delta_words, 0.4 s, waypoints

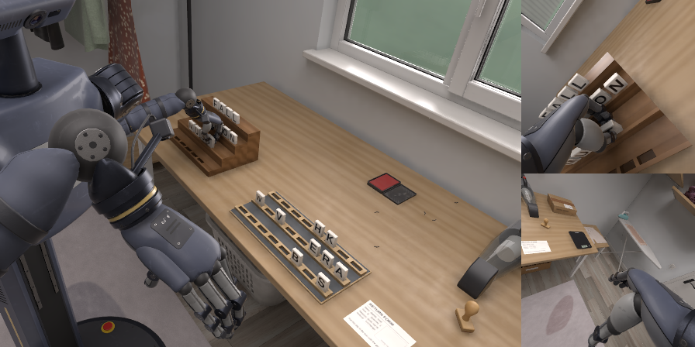R -52 421 328, 0 100 0, 93 0 -36, 96, tips 15 -12 123, 21 106 124, 4 106 125, -13 107 122, -28 104 102. L -126 798 1331, -7 99 9, -79 0 -61, 7, tips 15 -35 124, 23 -57 126, 6 -58 125, -10 -43 56, -22 -42 51. Base. Camera 1646, 4 58 82, 100 -8 0

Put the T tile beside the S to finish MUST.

R right 0 L left 2 down 8 away 4 tipnear 5 tipright 4 close 7t501486495i499508497m500507497r500500500l500500500 B500500500
